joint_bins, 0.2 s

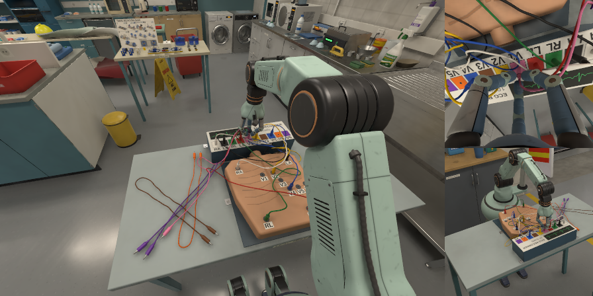R joints 5 29 69 1 72 -50, 566 -44 121, 0 1 -100, 71 71 0, 9, tips 0 -14 146, 12 7 145, -10 5 145. Torso joints 186. Base. Head -13 46. Camera 56 192 587, 68 -16 -72, -22 -97 0

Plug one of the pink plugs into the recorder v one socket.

128 128 128 128 128 128 46 128 127 128 129 128 129 127 128 129 128 128 128 128 128 128
